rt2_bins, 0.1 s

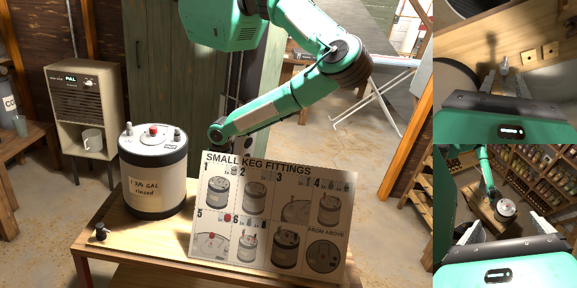R 319 -80 749, 24 71 -66, 93 3 37, 110. L 341 354 94, 0 0 -100, -22 98 0, 44. Base. Camera 882 891 687, -61 -62 -49, -75 66 8

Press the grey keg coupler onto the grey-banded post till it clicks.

0 128 128 128 128 128 128 0 128 128 119 128 128 127 154 128 128 128
